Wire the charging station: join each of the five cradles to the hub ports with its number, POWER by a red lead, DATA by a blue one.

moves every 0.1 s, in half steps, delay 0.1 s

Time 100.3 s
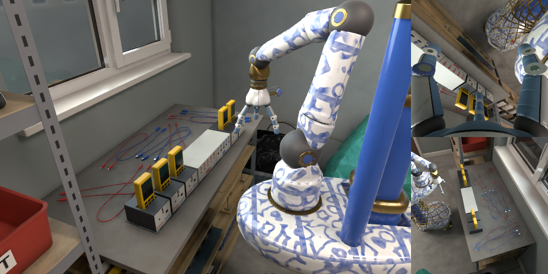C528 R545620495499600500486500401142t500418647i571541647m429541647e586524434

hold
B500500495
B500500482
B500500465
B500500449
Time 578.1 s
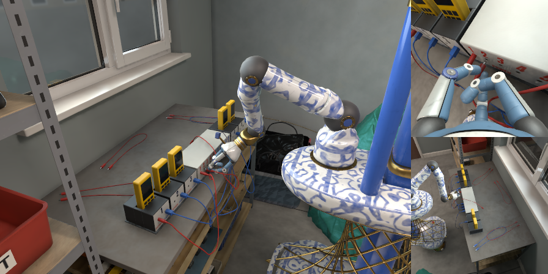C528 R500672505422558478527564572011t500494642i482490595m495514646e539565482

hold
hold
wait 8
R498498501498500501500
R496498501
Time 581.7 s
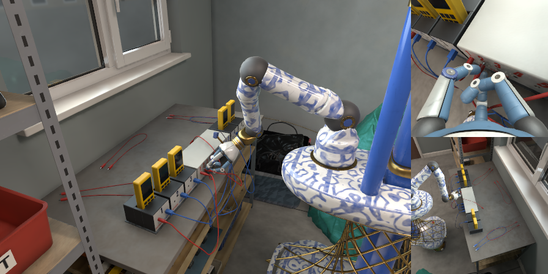C528 R498673506422558477527564572011t500494642i482490595m494513646e539565483

R494498508504494507500e493516504
R489498509502494506500
hold
R490500506
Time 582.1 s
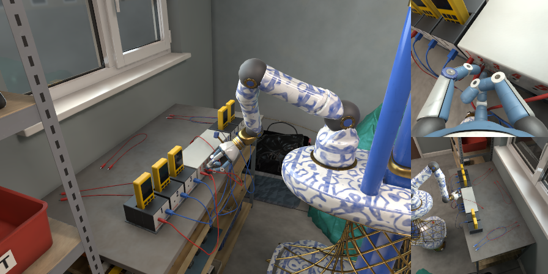C528 R498672507421556475522564574012t500493642i482490595m493512647e538567484

hold
hold
hold
R493498504501500502500
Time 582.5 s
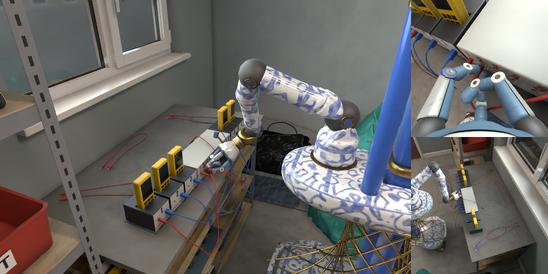C528 R498673507421555475522564574012t500493642i482490595m492512647e538567484

hold
hold
hold
hold
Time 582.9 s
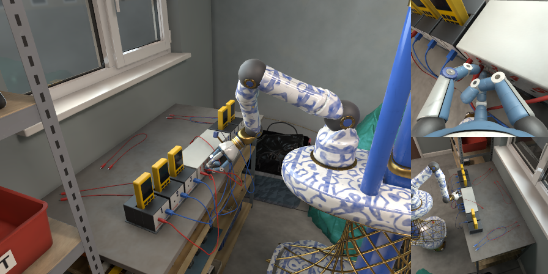C528 R497672507421555475522564574012t500493642i482490595m492512647e538567484

hold
R494498502502496506500
R494498502505494509500
R493498504504494507500
hold
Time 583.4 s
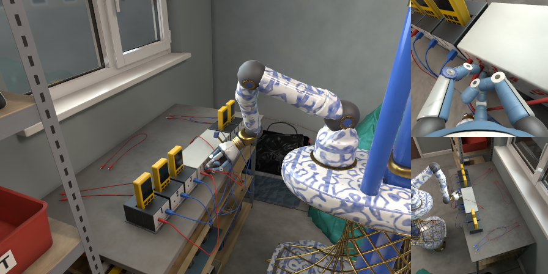C528 R497672507420553474517563576012t500493643i482490595m492511647e537569485

R491498505
hold
R493498504
hold
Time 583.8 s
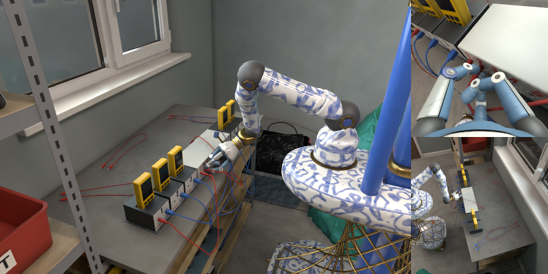C528 R497672507420553473516563576012t500493643i482490595m491511647e537569485

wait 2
R491498505
R490498503
R490498503
hold
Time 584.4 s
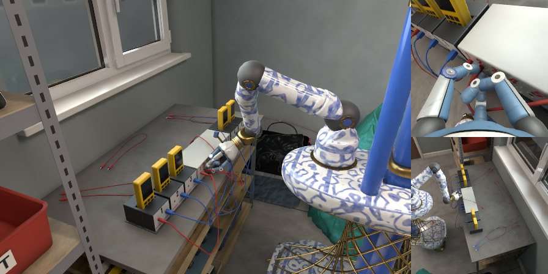C528 R497672507420553473516563576012t500493643i482490595m491511647e537569485

hold
R496498501500504500500
R499498498499506498500
R499498498499504498500
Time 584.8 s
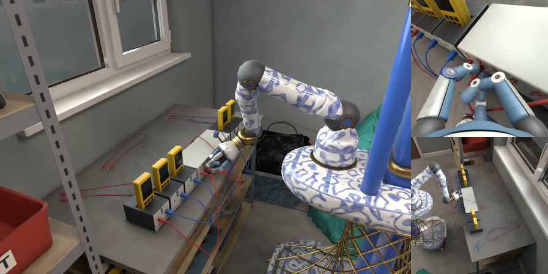C528 R497672507420554474518563575012t500493643i482490595m491511647e537568484

R499500498
hold
hold
hold
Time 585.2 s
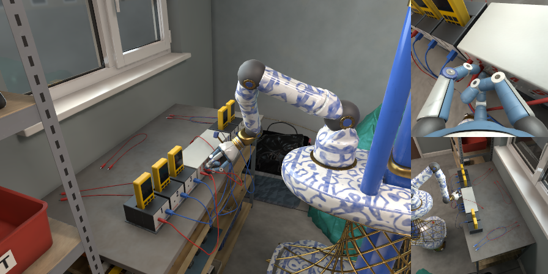C528 R497672507420554475519563575012t500493643i482490595m491511647e537568484

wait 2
Rt500487499m495503500
Rt500488499m492504500
Rt500487500m490501499
Rt500487499m487499499
Rt500484501m496497500
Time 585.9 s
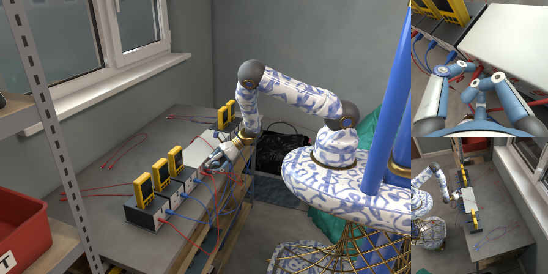C528 R497672507419554475519563575025t500480642i482490595m484513646e537568484

Rt500483501m503498501
Rt500488501
Rm505498500
R500498500m507497499
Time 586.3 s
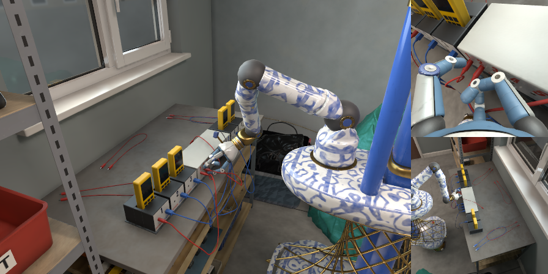C528 R497672507420554475519563575037t500462642i482490595m483511647e537568484

Rm509495498
Rm511494497
Rm511493496
R500498500m511492495
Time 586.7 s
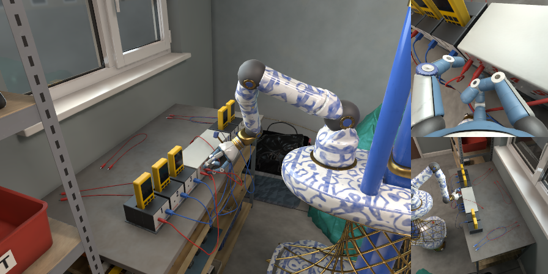C528 R497672507420554475519563575036t500461642i482490595m486511648e537568484

R510490502m509491494
R522480505m507492494
R536472506m503492495
R549466505m498492496
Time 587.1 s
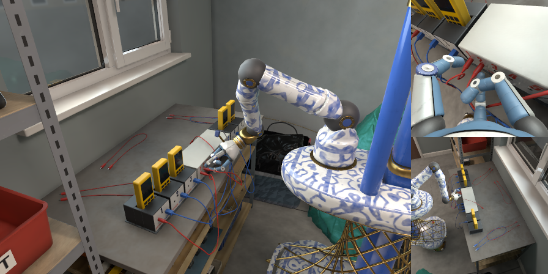C528 R501670508419554475519563575031t500461642i482490595m491507644e539565485

R563456512t500501499m494501501e522466510
R572448517m495505503e527462516
R577446519m496506504e531458521
R572448520e532458522
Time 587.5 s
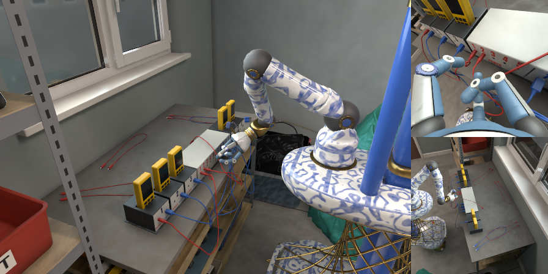C528 R515660510419554475519563575033t500462641i482490595m487506645e545557488

R557456517e528466518
R542466512
R524482506
hold
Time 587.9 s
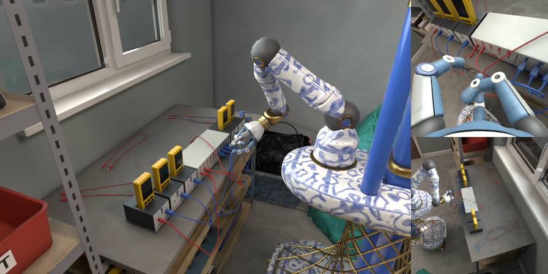C528 R526651513419554475519563575035t500462641i482490595m485508647e550551491

Rt500501500
hold
R498500504500498497500
R487500525502490490500
